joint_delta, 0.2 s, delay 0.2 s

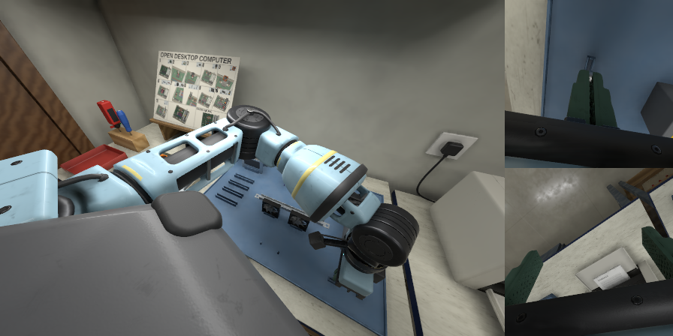R joints 27 117 38 114 -49 108 -140, 331 -374 400, 0 0 -100, 0 100 0, 110. L joints 118 18 -101 108 85 -79 19, 422 25 51, 0 -1 -100, 95 32 0, 2. Torso joints 379. Base. Head 49 41. Camera 180 63 508, 49 56 -66, 75 -66 0

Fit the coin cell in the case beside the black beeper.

L512502513505517487499498 B500500500 E499500
